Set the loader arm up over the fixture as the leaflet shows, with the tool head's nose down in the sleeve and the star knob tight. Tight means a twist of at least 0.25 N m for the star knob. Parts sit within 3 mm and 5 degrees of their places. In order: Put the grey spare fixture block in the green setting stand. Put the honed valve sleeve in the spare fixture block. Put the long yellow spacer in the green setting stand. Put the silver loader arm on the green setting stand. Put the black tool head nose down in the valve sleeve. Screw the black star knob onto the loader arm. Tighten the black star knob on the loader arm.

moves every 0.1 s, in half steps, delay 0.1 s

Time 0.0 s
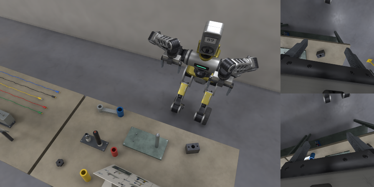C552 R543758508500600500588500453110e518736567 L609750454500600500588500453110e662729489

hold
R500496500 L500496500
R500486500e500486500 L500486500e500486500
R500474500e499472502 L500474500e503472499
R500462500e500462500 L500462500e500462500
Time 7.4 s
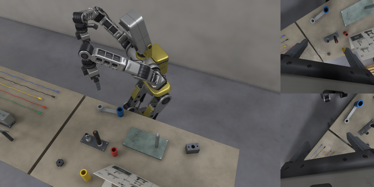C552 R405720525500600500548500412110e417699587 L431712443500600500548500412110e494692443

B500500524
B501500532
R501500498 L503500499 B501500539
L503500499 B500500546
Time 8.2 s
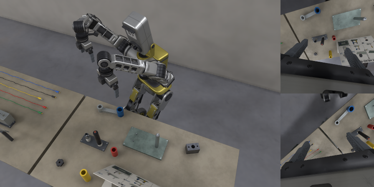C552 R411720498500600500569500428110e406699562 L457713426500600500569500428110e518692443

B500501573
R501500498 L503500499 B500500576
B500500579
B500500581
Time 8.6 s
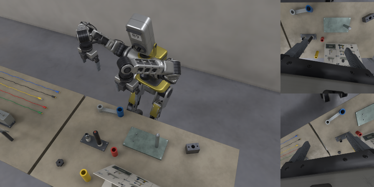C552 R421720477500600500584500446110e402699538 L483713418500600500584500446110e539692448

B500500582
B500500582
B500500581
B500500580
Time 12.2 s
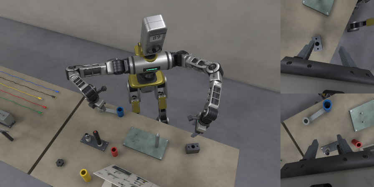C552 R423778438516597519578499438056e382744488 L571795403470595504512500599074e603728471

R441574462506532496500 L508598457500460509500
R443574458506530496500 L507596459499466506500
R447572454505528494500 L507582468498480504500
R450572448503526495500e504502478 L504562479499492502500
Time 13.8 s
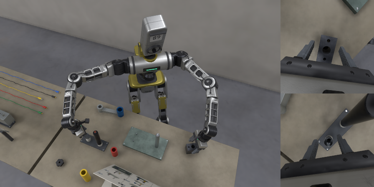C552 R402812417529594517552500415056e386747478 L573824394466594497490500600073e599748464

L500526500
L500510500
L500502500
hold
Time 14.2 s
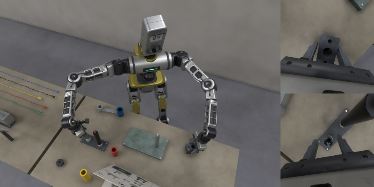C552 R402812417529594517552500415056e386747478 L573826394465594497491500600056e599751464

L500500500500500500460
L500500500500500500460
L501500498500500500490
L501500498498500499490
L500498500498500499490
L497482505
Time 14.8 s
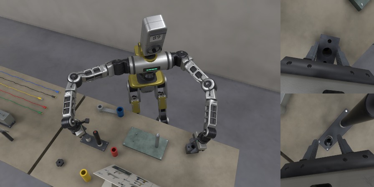C552 R402812417529594518552500415056e386747478 L573826394465594497491500600047e599751464

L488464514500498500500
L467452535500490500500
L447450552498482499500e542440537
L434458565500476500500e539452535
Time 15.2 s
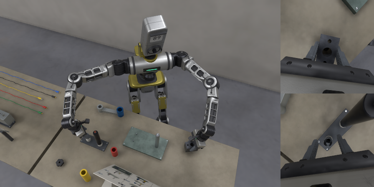C552 R402811417529594518552500415056e386747478 L568820400466594494485501599050e605741469

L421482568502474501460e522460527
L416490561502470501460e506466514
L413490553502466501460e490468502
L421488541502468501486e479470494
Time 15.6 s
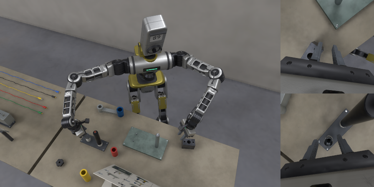C552 R402812417529594518552500415056e386747478 L551815413468594487464501593014e607733473

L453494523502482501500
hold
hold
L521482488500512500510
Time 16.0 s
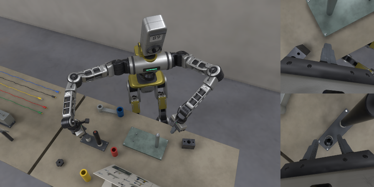C552 R402812417529594518552500415056e386748478 L543814417470594484454501589000e605730472

L540466478500524500540
L550470471500530500500
L551480469500534500529
L550492471502536501500
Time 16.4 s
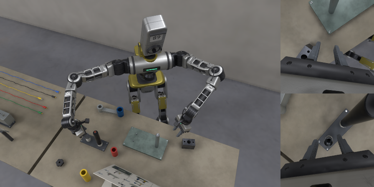C552 R402811417529594517552500415056e386748478 L551808412467594489471501596055e609735474

L552502472502536501505
L552516472500536500500
L549528473498534499500
L538540478498528499500
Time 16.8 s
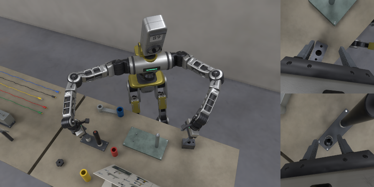C552 R402812417529594517552500415056e386748478 L562810406465594499498500600074e608742471

L528542485500518500500
L513526491501508498500
hold
L500500500
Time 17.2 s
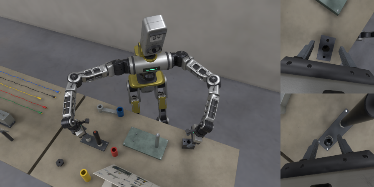C552 R402812417529594517552500415056e386748478 L567816403466594504509500600074e606747468

hold
L503504499
L501518498
L500536500
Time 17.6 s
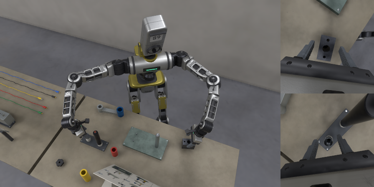C552 R402812417529594517552500415056e386748478 L567818403466594503509500600074e605748468

L500542500
L500538500497500501482
L500524500
L500510500
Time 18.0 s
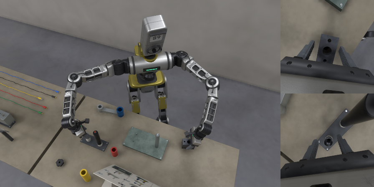C552 R402812417529594518552500415056e386748478 L567825403466594503509501600057e605752468

hold
L500502500
L500500500500500500460
L500500500500500500460
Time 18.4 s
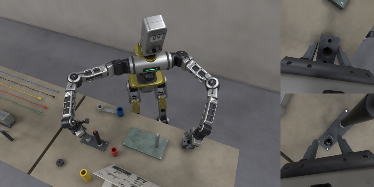C552 R402812417529594517552500415056e386748478 L567826403466594502509501600047e605752468

L500500500500500500490
L500500500500500500490
L500496500500500500490
L495480506
L485462517500496500500e514466512
L460450536500486500500e522448520
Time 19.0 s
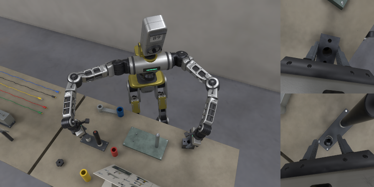C552 R402812416529594518552500415056e386747478 L566825405466594503508500600047e607750469

L440440553497476501500
L427454562499470502500
L422462553499464502500
L421472548502462501500
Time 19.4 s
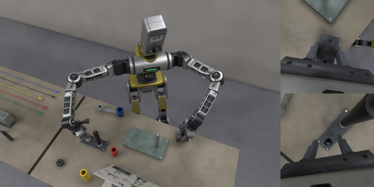C552 R402811417529594518552500415056e386748478 L553817416466594496489501599047e610738474

L421472539502462501500
L421474532500462500500e454446484
L420476525500462500500e441444480
L423480520500462500500e435450479
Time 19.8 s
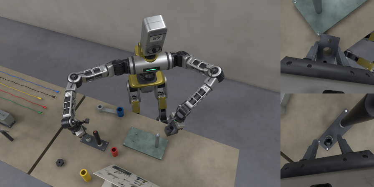C552 R402812417529594518552500415056e386748478 L536814424469594486461501592047e601727470

L424480514499462502500e436468477
L421480510499462502500
L418480504499462502500
L417482497500462500500
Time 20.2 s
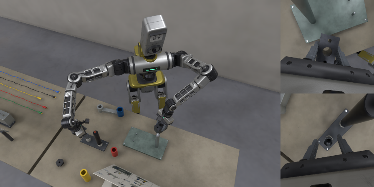C552 R402812417529594518552500415056e386747478 L516811426474594477434501575047e584720465

L415484491502462501500
L412486483500462500500
L407488476500462500500
L405492466499466502500e404532486
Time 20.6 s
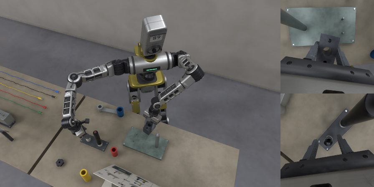C552 R402812417529594518552500415056e386747478 L499811423481594472417501556047e562720462

L408498461499470502500e423562480
L431508464499480502500e449576477
L453512472499492502500e469568482
L481508484
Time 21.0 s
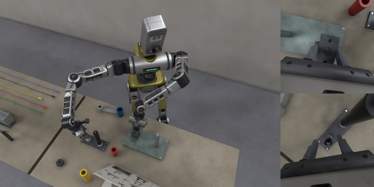C552 R402812416529594518552500415056e386748478 L481813416487594469408500540047e549734458

hold
L504490500498500499500
hold
hold
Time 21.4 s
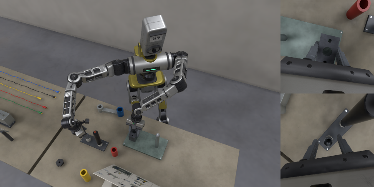C552 R402812417529594518552500415056e386748478 L479814414486594468408500540047e548736458

L504498500500498500500
L504504500e504518493
L502508501
L502508501
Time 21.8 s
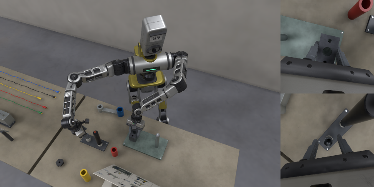C552 R402812416529594518552500415056e386748478 L480816414487594468408500539047e549739457

L502510501
L501510503
L503510504
L502508501
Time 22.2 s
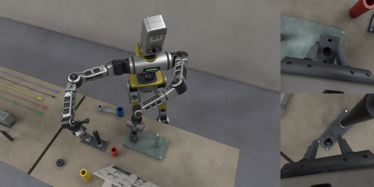C552 R402812417529594518552500415056e386748478 L480821414487594468408500539047e548741457

L502502501
hold
hold
R500516500
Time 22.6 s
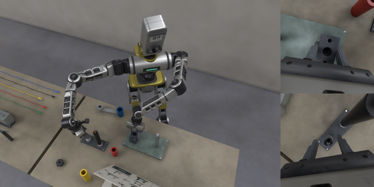C552 R402812417529594518552500415056e386748478 L479822414487594468408500539047e548742457

R500532500
R499538502
R499534502500500500482
R501522503
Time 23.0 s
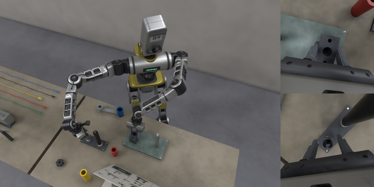C552 R402819417529594518552500415045e387749477 L479822414487594468408500539047e548742457

R502508501
hold
hold
R500500500500500500461 L500502500500500500515
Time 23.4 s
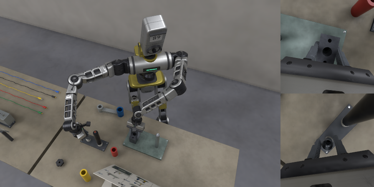C552 R402820417529594518552500415038e387749476 L480822414487594468408500539047e548742457

hold
hold
R500500500 L501502503
R500494500 L501496503
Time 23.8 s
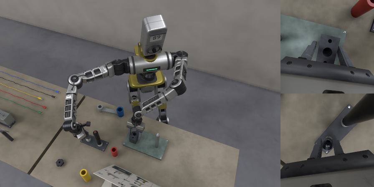C552 R402820417529594518552500415029e387749476 L480822414487594468408500539062e548742457

R500470500 L502470505
R501442503 L505444507
R508434511 L525440508
R522442520 L547452510
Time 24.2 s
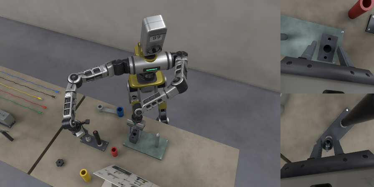C552 R403811418529594518552500415029e385748479 L482813415487594468408500539062e552736457

R545448536 L572462511
R567450553 L591466514
R582454556 L602468515
R591460550 L604470516
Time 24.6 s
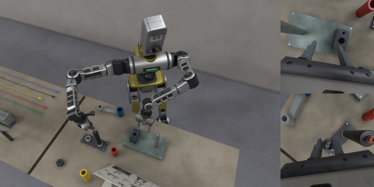C552 R418799429529594517552500415029e382750488 L503804418486594468408500539062e571727459

R598468542 L606474515
R602470533 L606476515
R606474519e513476469 L606478515
R610480508e522462451 L606480515
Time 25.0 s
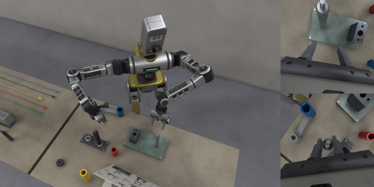C552 R438794435529594518552500415029e383747485 L524799421486594468408500539062e593723467

R612488495 L606480515
R611494484 L605480514
R608500471 L605482514
R603508459 L606482515e572508571
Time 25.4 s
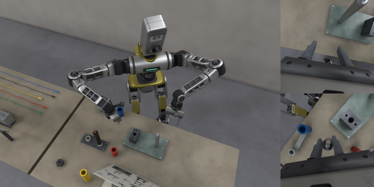C552 R464792430528594518552501415029e392738470 L550794425486594468408500539062e612724481

R599516449 L607486518e566510575
R591524442 L606486515
R568534449 L605492514
R544536461 L600498514
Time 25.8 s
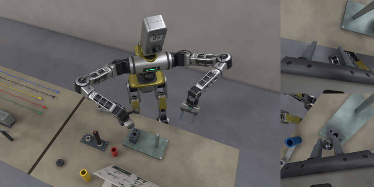C552 R480797421528594519553501415029e407736454 L570792428486594468408500539062e626728498

R522524478 L579510512
R509508491498500499500 L554518509
L527514504
hold
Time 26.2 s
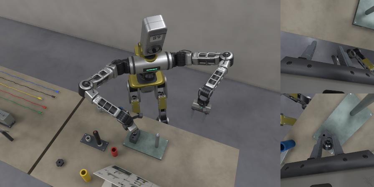C552 R483800418529594518552500415029e410737451 L583794430486594468408500539062e631733506

hold
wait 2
R497506501
R497512501
R497516501
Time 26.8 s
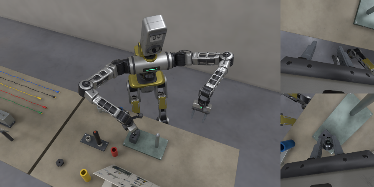C552 R482801418529594518552500415029e410737451 L583794430487594468408500539062e631733506

R498518499
R500522500e504502497
R500524500
R500530500
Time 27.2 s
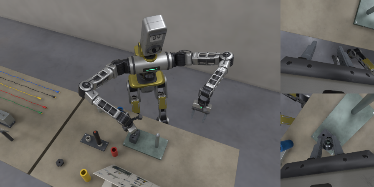C552 R482805418529594518552500415029e410738451 L583794430487594468408500539062e631733506

R500538500
R500534500
R500524500
hold
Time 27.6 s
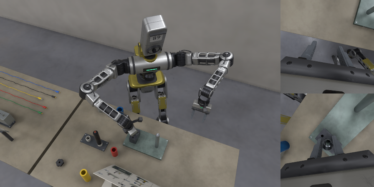C552 R482812418529594518552500415029e411741450 L583794429487594468408500539062e631733506

R500502500
hold
hold
R500502500500500500516
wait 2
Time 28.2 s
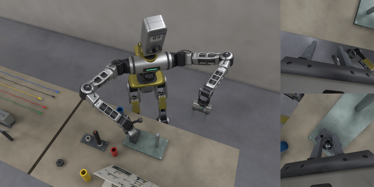C552 R482813418529594518552500415044e411742450 L583794430487594468408500539062e631733506

hold
R498484499
R496454498
R484442492500504500500
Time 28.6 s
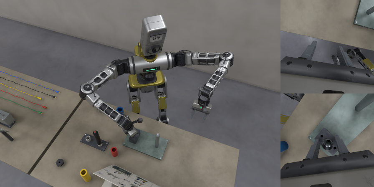C552 R482811418529594518552500415045e410740450 L583794430487594468408500539062e631733506

R463452484501512498500
R443466472502526496500e465492530
R425474458503544495500e456498539
R415478447502556492507e455504540
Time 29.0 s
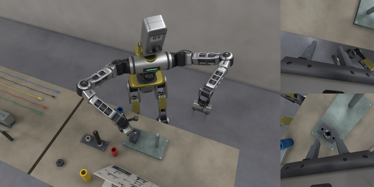C552 R473801413533593514539500408045e403738457 L583794430487594468408500539062e631733506

R414482439503562490500
R416484436501568489505
R419488433499570488500
R421488430498572490505
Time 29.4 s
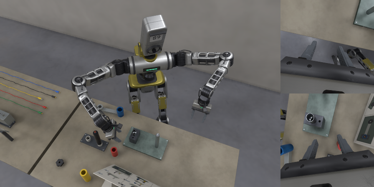C552 R454797400543590496491500400057e395741465 L583794430487594468408500539062e631733506

R424490429498572490500
R426490425494572490505
R426492423493572492500e496494509
R426494421492572494500
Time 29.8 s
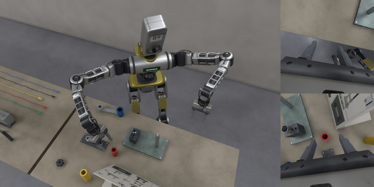C552 R435795382539586467435501424067e392741468 L583794430487594468408500539062e631733506

R426494416490570493500
R427498413489568495500
R429500409490566497500
R434506409492562498500
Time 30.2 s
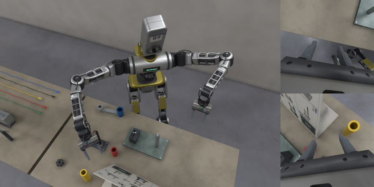C552 R420794365523582448408501461067e396740463 L583794430487594468408500539062e631733506

R438516409492556498500
R450526421493540501500
R469534445495520502500
R486530469
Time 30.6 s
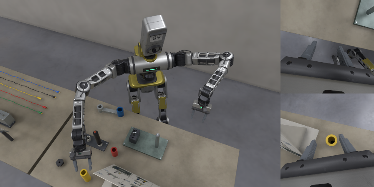C552 R408798348503579439400501496067e408744452 L583794429487594468408500539062e631733506

R495516487499502502500 L500500500
hold
hold
hold
